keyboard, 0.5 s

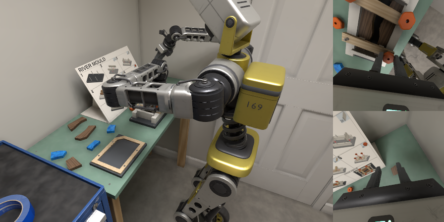R -42 409 1182, -46 81 37, 63 0 78, 42. L -26 531 840, 0 100 0, 97 0 -24, 29. Base. Camera 614, 1 55 83, 100 -2 0

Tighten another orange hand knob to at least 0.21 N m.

L> e64 x29
